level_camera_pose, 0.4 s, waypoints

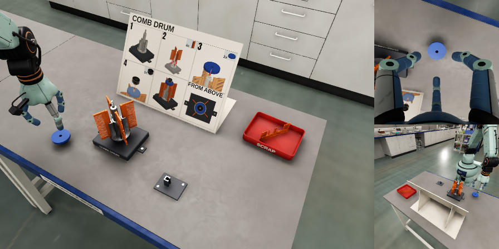R -399 597 576, 1 100 -1, -72 1 69, 71, tips 0 -44 147, 37 22 146, -38 22 147. Base. Camera 704, 1 73 68, 100 -1 0
R400649394501600499428501569071t500500500i500500500m500500500 B500500500

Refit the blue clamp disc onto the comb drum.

R400669394500600500428500569071
